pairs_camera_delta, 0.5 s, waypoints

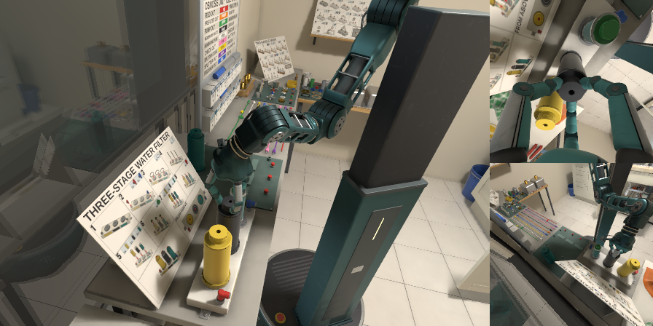R -38 98 738, -8 83 56, 98 16 -10, 33, tips 0 -25 152, 21 12 152, -23 13 152. Base. Camera 697, 9 -82 -56

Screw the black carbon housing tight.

position x=+1 y=+0 z=-1 rotation rx=-5.0 ry=+52.1 rz=+35.6 grip=-15 thumb thumb_x=+0 thumb_y=+28 thumb_z=-15 index index_x=-32 index_y=-18 index_z=-22 middle middle_x=+35 middle_y=-20 middle_z=-24 | base forward=+0 left=+0 turn_left=+0.0
